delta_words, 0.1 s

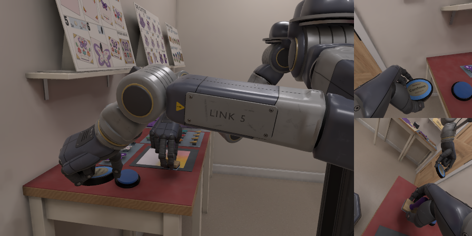R -13 272 672, 1 100 -1, -29 -1 -96, 26, tips 15 27 124, 24 68 125, 6 68 125, -10 40 59, -21 40 54. L -154 211 454, -2 86 50, 100 1 3, 41, tips 18 -8 125, 13 -82 125, 6 -45 62, -10 -43 56, -22 -41 51. Base. Camera 1144, 0 22 98, 100 -1 0

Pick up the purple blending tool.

R left 56 up 3 near 7 cw 7 close 15t503529489i498484495m500485494r500501499l500500499 L left 1 tipaway 0 close 15t501467494i505532493m500501501r500500500l500500500 B500500500
